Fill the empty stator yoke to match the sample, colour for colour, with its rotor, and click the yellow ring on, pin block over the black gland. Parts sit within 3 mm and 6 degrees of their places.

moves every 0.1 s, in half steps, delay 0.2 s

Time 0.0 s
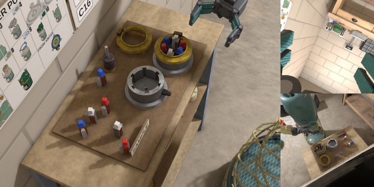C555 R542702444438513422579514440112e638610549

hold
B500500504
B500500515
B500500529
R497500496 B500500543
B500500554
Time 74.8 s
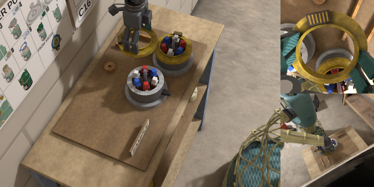C555 R491735467500600500535500594099e570612530

R513498411500466498500
R514502416500468498500
R512504437498476500500
R508502460498480500500
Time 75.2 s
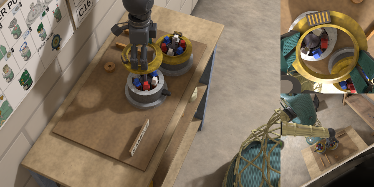C555 R493734450501600501513499599099e566612523

R503500481498464500500e488520512
R499500494500444500500e487534531
R498500498500426500500
R500500500500412500500e487542541
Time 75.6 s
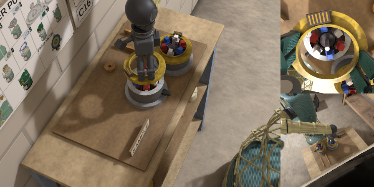C555 R495735442500600500487500599099e562613520

R502500500500408500500
R500500502500408500500e488544538
R500500502500406500500
R500500500500406500500e489544530
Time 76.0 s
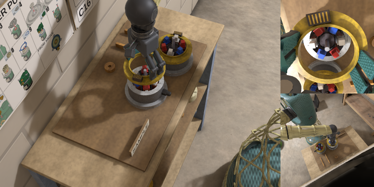C555 R495735442500600500429500571099e559622528

R500500498500406500500
R500500498500406500500e490540524
R500500500500408500500
R500500500500414500500e491536520
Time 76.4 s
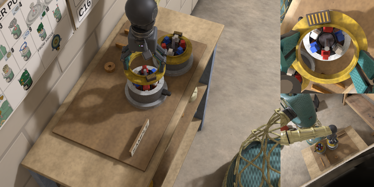C555 R495735443500600500400500506099e556631535

R500498500500430500500
R500500500500448500500
R502500498502472500500
hold
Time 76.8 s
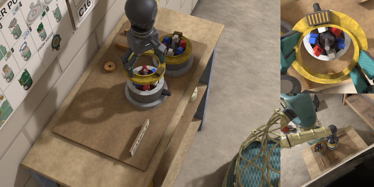C555 R495735443500600500416500446099e555639540

R500498498500498500500
hold
hold
R500510500e494510503
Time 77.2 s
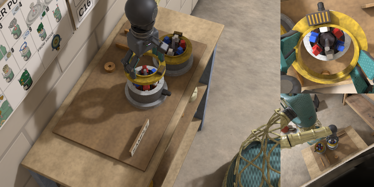C555 R495735442500600500418500442099e554639540

R502522498e492516503
R502536500
R502544500
R500546500
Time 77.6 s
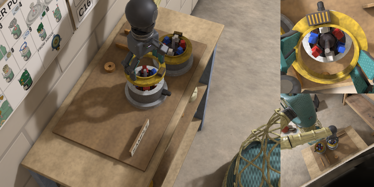C555 R495740443500600500418500442099e553642540

R500546498
R500538500e486522500
R500532500
R500528500
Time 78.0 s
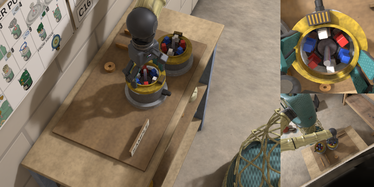C555 R495748442501600500418501442099e551644539

R502528500
R502526500
R500534500
R500540500
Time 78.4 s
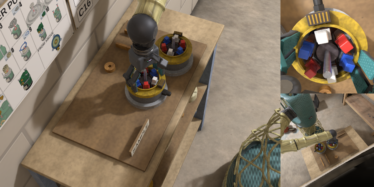C555 R495753443501600500418501442099e548647539

R500544498
R500546498e488524498
hold
hold
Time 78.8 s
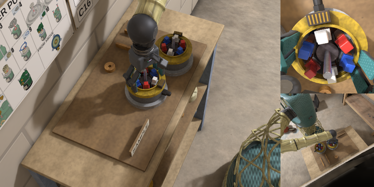C555 R495753443501600500418500442099e548648539

hold
R500534498
R500522498
R500508498
R500498498
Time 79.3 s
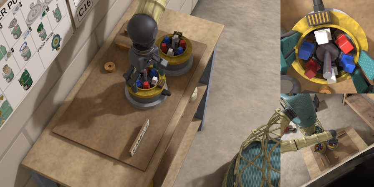C555 R495753443501600500418500442099e548648539

R500496498
hold
hold
R500496498500500500513
